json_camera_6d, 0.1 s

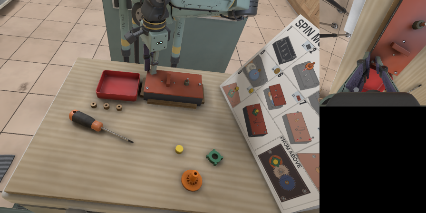R -26 -132 667, -7 63 78, 41 73 -55, 14. Base. Camera 516, 7 -63 -78
{"arm": {"position": [-0.026, -0.132, 0.667], "rotation": [0.909, -0.280, 0.309, 0.411, 0.727, -0.550], "gripper": 0.014}, "base": [0.000, 0.000, 0.000]}

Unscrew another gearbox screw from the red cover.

{"arm": {"position": [-0.026, -0.129, 0.666], "rotation": [0.992, 0.128, -0.014, -0.108, 0.768, -0.631], "gripper": 0.014}, "base": [0.000, 0.000, 0.000]}
